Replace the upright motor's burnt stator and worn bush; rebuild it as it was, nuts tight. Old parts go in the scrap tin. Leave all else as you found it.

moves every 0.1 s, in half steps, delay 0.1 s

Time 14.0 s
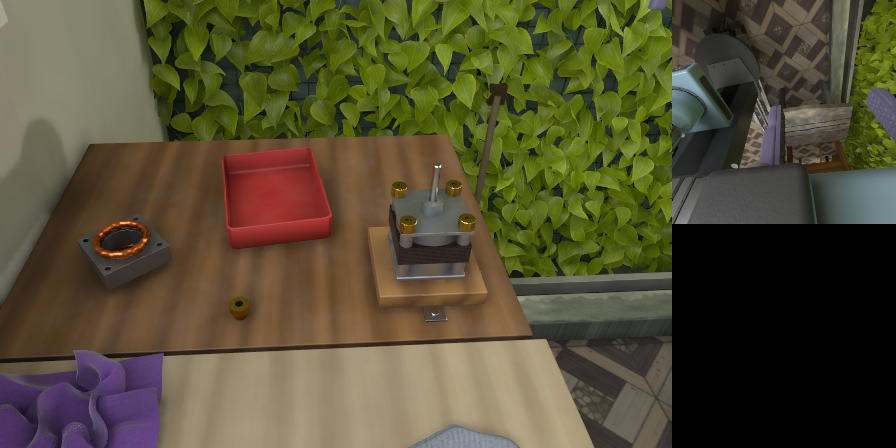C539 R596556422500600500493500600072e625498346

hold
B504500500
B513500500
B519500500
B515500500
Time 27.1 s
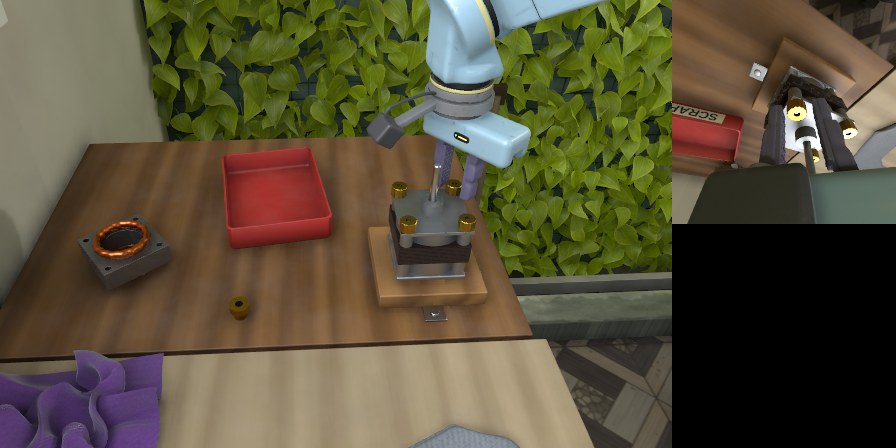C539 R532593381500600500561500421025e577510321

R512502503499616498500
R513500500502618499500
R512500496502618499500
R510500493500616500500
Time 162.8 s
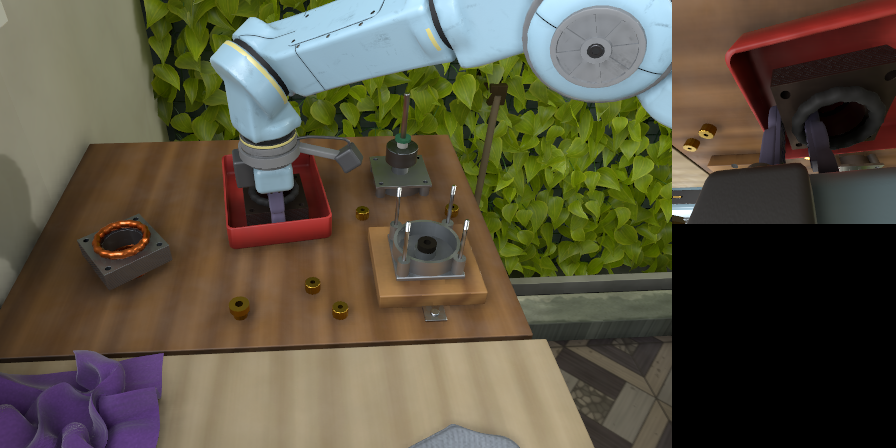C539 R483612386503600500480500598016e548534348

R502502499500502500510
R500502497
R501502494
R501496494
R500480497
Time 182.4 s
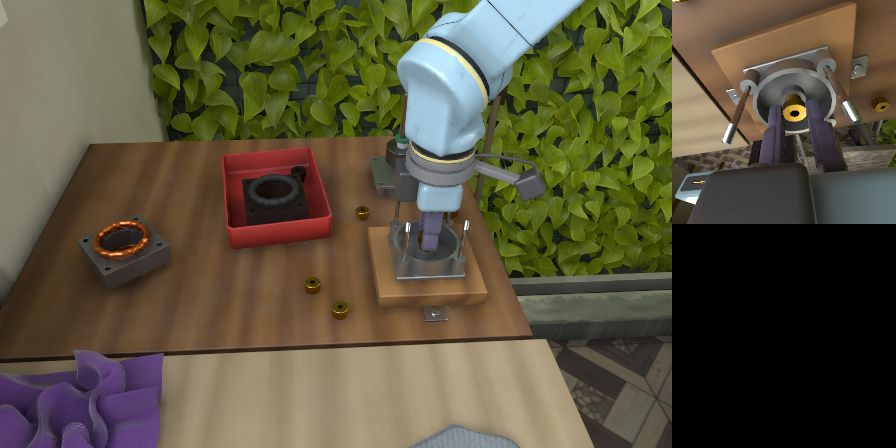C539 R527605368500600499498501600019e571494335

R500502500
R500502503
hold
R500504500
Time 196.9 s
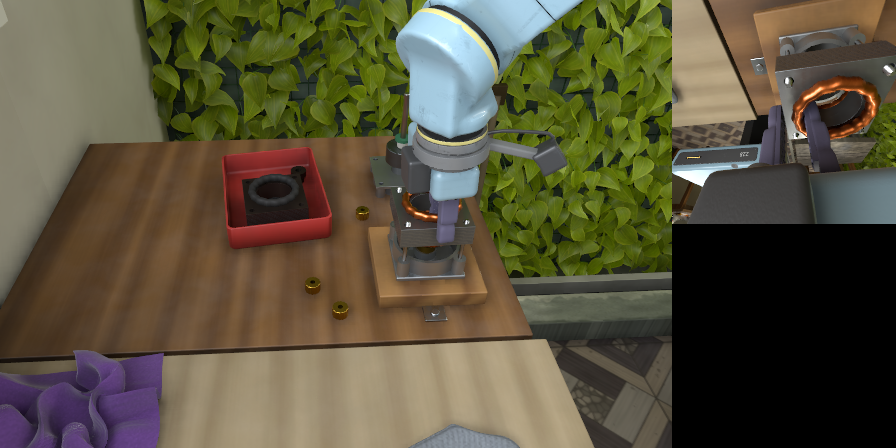C539 R529596360507600499485502599017e574489325

R500506500
R500506500
R501508502
R501508502
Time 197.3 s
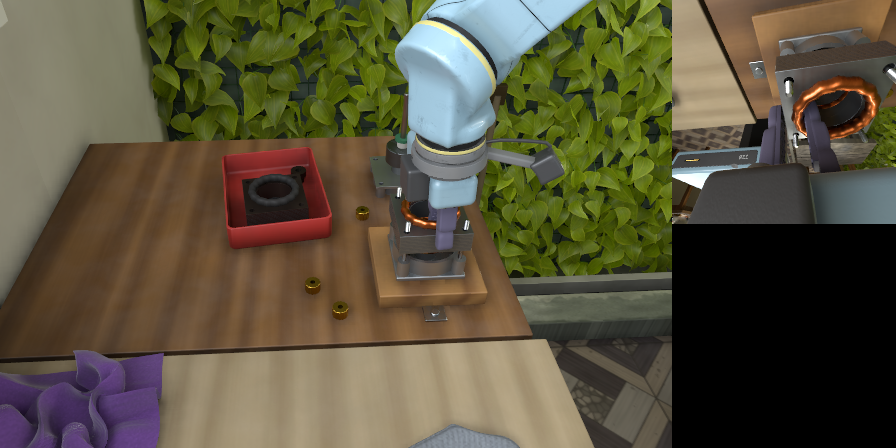C539 R529598360507600499485502599017e573490325

R500506500
R500506500
R500506500
R500506500
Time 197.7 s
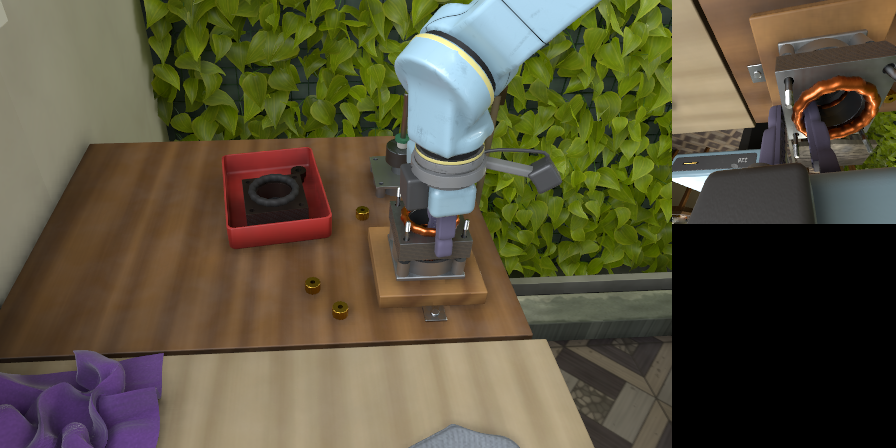C539 R529601361507600499485502599017e572492326

R500506500
R500504500
hold
hold
R499504498500500500512
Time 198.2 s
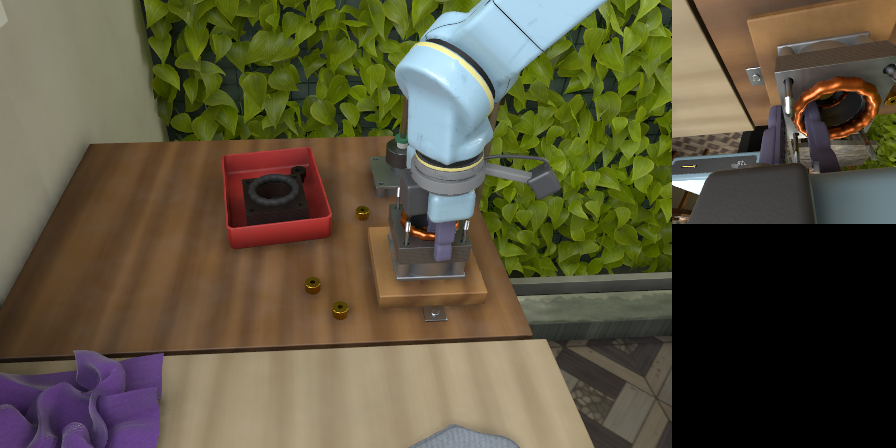C539 R529602361506600500485501599017e571492326

R500504497
R502502496
R502494496
R500478497
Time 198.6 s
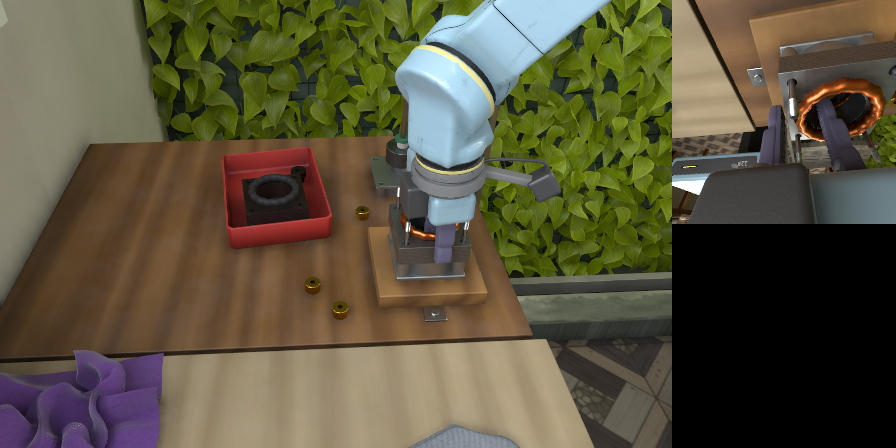C539 R529602360506600500485501599029e571492326

R497458502
R496438515
R494430532498500501488
R493434560500500503500
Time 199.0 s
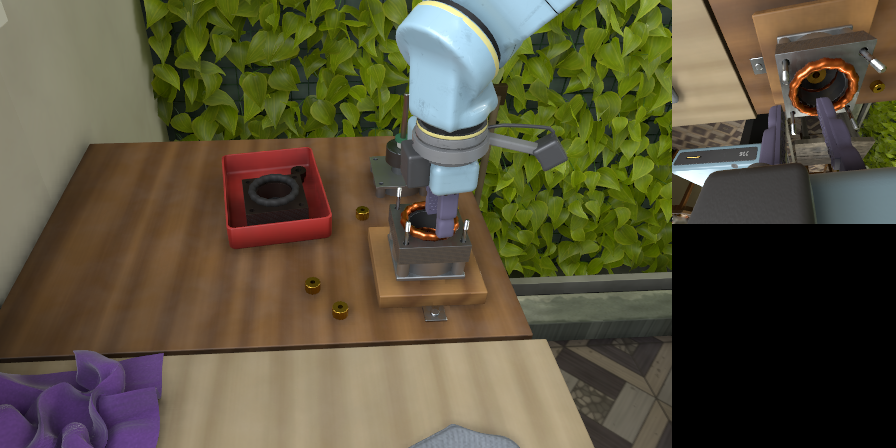C539 R529592362506600500485501599029e575489325

R492446586
R491456602500500503500
R491462604
R491464604500500503500
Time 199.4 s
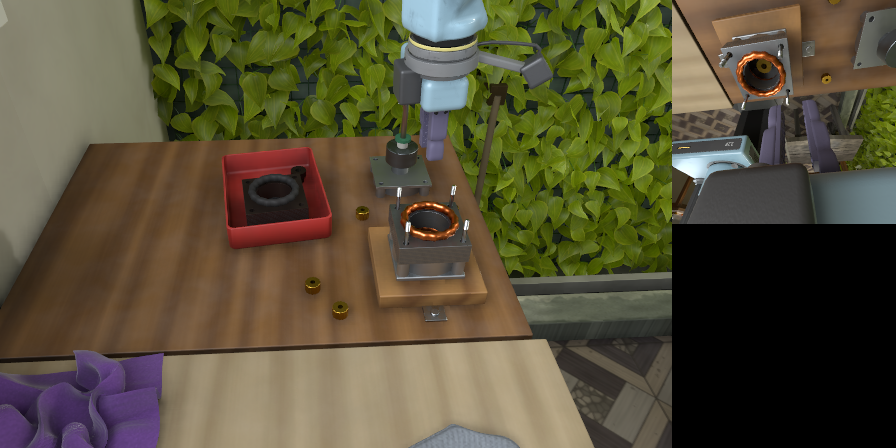C539 R527581381504600500485501599017e578488333

R490468603501500504500e487528552
R491474604501500504500
R489482598501500504500
R492500583
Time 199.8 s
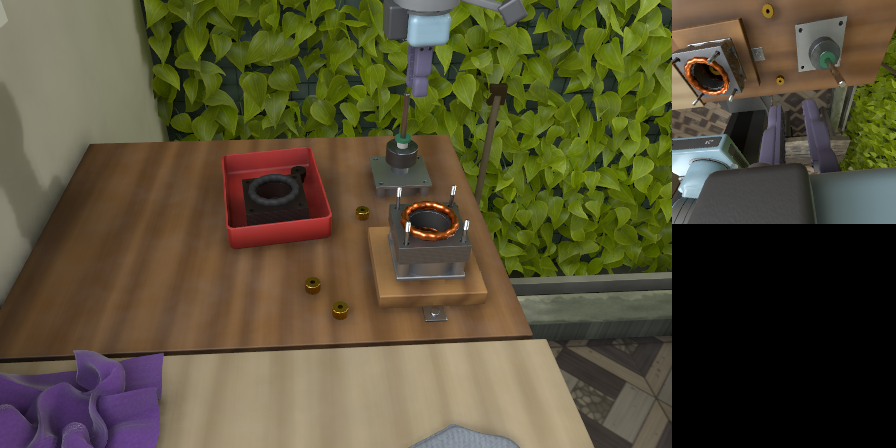C539 R524574403502600500485500599017e575494345

R494520559
R496530531
R500530510
R500516500501500502500
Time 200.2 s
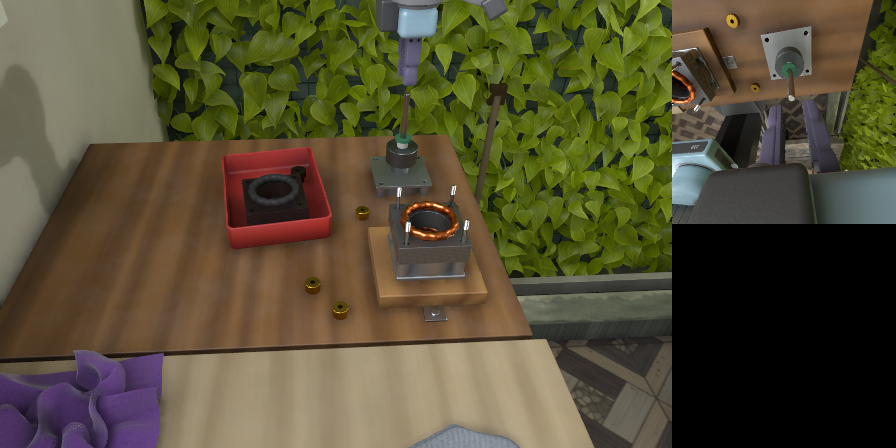C539 R523578414501600500485500599017e573502354

R500506500
hold
hold
R500510497
R502522496
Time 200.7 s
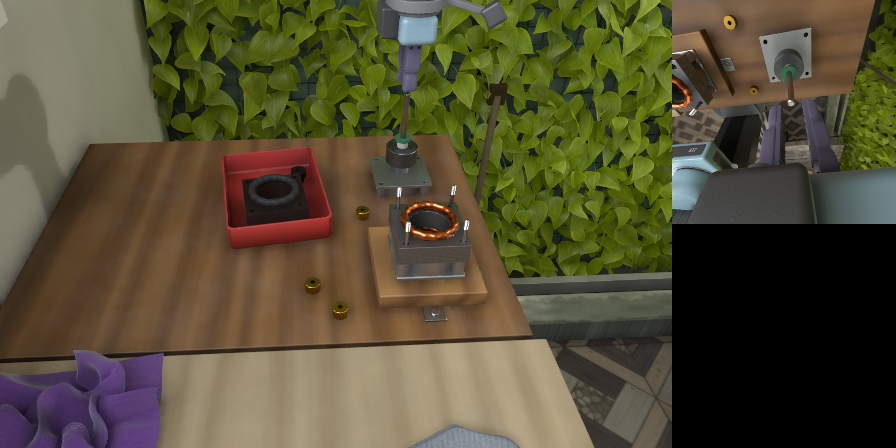C539 R523580414500600500485500599017e572502355

R500532497
R500536500
R501538502
R501536502
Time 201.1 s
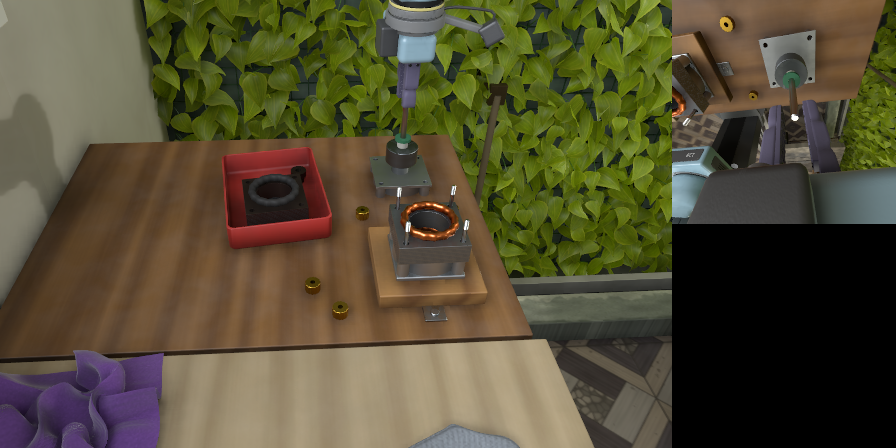C539 R524586414500600500485500599017e571504355

R500530500
R500522500
R500510503
R499504506
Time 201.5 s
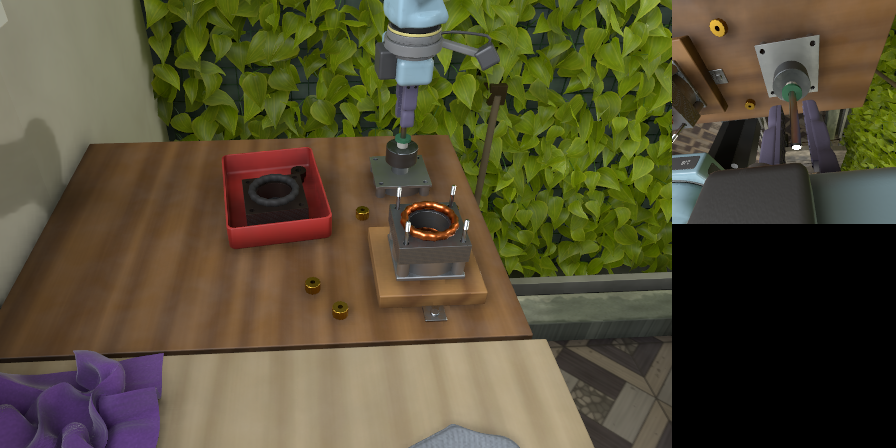C539 R524593414500600500485500599017e570506357

R499500506
hold
hold
R500500500500500500483
